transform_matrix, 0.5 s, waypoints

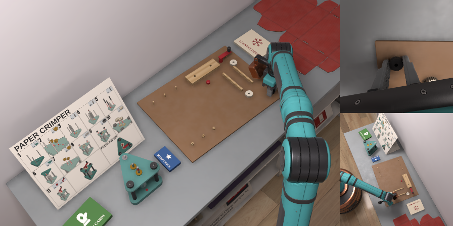R 722 -296 21, -1 0 -100, -52 85 0, 26. Camera -152 376 1403, 55 -14 -82, -34 -94 -7
matrix: -0.854 -0.520 -0.006 0.722 -0.520 0.854 -0.001 -0.296 0.006 0.003 -1.000 0.021; gripper: 0.026

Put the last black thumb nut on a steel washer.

matrix: -0.838 -0.545 -0.006 0.717 -0.545 0.838 -0.003 -0.270 0.007 0.001 -1.000 0.042; gripper: 0.024
